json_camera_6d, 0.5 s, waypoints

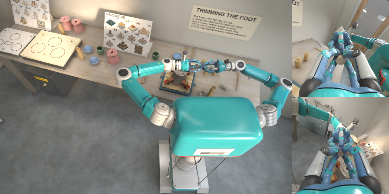R 371 -195 1199, -100 0 0, 0 -57 82, 9, tips 0 -11 123, 12 0 123, 0 12 124, -11 0 124. L 345 -198 1199, 100 1 0, 0 -17 -99, 8, tips 0 10 122, 9 0 123, 0 -11 124, -13 0 123. Base. Camera 1256, 0 -52 -86
{"right": {"position": [0.371, -0.195, 1.199], "rotation": [-0.004, -0.820, -0.572, 0.004, -0.572, 0.820], "gripper": 0.009, "thumb": [0.000, -0.011, 0.123], "index": [0.012, 0.000, 0.123], "middle": [0.000, 0.012, 0.124], "ring": [-0.011, 0.000, 0.124]}, "left": {"position": [0.345, -0.198, 1.199], "rotation": [0.007, -0.985, 0.170, 0.005, -0.170, -0.985], "gripper": 0.008, "thumb": [0.000, 0.010, 0.122], "index": [0.009, 0.000, 0.123], "middle": [0.000, -0.011, 0.124], "ring": [-0.013, 0.000, 0.123]}, "base": [0.000, 0.000, 0.000]}

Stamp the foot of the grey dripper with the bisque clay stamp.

{"right": {"position": [0.372, -0.195, 1.199], "rotation": [-0.004, -0.820, -0.572, 0.004, -0.572, 0.820], "gripper": 0.016, "thumb": [0.000, -0.015, 0.123], "index": [0.016, 0.000, 0.122], "middle": [0.000, 0.016, 0.123], "ring": [-0.015, 0.000, 0.123]}, "left": {"position": [0.345, -0.198, 1.199], "rotation": [0.006, -0.985, 0.170, 0.004, -0.170, -0.985], "gripper": 0.000, "thumb": [0.000, -0.001, 0.116], "index": [-0.008, 0.000, 0.111], "middle": [0.000, 0.010, 0.110], "ring": [0.007, 0.000, 0.111]}, "base": [0.000, 0.000, 0.000]}
